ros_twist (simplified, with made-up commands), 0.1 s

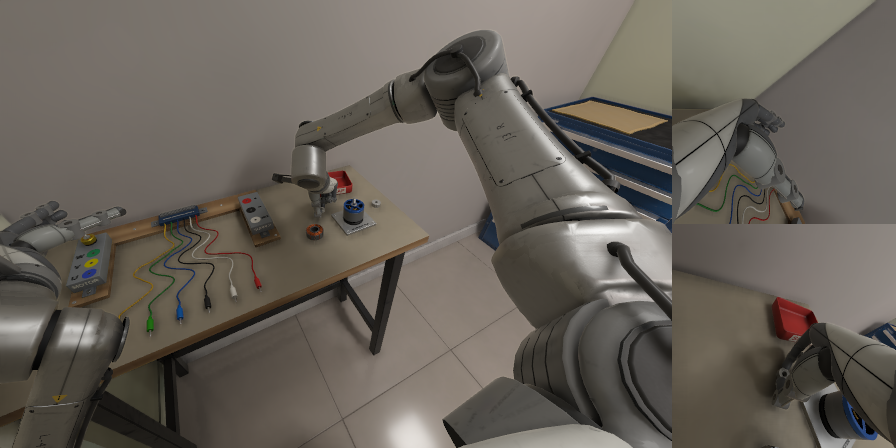R 714 -288 3, 0 0 -100, 72 -70 0, 6, tips 17 36 122, 18 66 123, 7 49 68, -11 47 60. L 616 171 238, 81 -58 -9, -57 -81 15, 104, tips 9 10 133, 25 -112 135, 7 -113 135, -11 -113 131. Base. Head -27 41. Camera 131 -39 508, 67 -34 -66, -45 -89 0

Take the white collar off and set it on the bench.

right_twist: {linear: {x: 0.003, y: 0.002, z: -0.001}, angular: {x: 0.00, y: 0.02, z: 0.09}}
right_gripper: {position: 0.005}
right_thumb: {thumb_x: 0.000, thumb_y: -0.031, thumb_z: 0.008}
right_index: {index_x: -0.001, index_y: 0.030, index_z: 0.009}
right_middle: {middle_x: 0.000, middle_y: 0.000, middle_z: 0.000}
right_ring: {ring_x: 0.000, ring_y: 0.000, ring_z: 0.000}
left_twist: {linear: {x: 0.000, y: 0.000, z: 0.000}, angular: {x: 0.00, y: 0.00, z: 0.00}}
left_gripper: {position: 0.104}
left_thumb: {thumb_x: 0.000, thumb_y: 0.000, thumb_z: 0.000}
left_index: {index_x: 0.000, index_y: 0.000, index_z: 0.000}
left_middle: {middle_x: 0.000, middle_y: 0.000, middle_z: 0.000}
left_ring: {ring_x: 0.000, ring_y: 0.000, ring_z: 0.000}
cmd_vel: {linear: {x: 0.000, y: 0.000}, angular: {z: 0.00}}
head: {pan: 0.00, tilt: 0.00}
